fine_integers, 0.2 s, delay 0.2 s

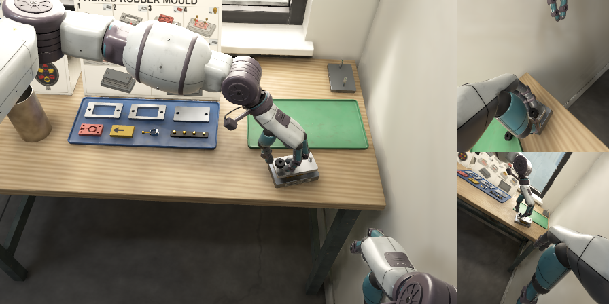R 738 199 176, 0 0 -100, 14 99 0, 119, tips 21 -14 152, 30 130 154, 6 130 155. L 637 560 69, -2 0 -100, -95 31 1, 29, tips 21 -34 153, 34 -82 154, 9 -83 154. Base. Camera 475 -55 916, 3 61 -79, 100 -4 1
73824,19854,17587,-2140,-31311,-23,11900,2131,-1362,15190,2989,12961,15359,577,13029,15450,63659,55989,6900,18351,-25308,-110,2857,2118,-3359,15299,3373,-8223,15438,931,-8290,15422,0,0,0

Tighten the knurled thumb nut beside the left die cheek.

73841,19865,17568,-2141,-31317,-13,11900,2125,-1353,15192,2996,12954,15362,572,13023,15453,63710,55733,6827,24314,-19876,-13,2876,2149,-3399,15303,3372,-8226,15436,932,-8295,15418,8,2,1
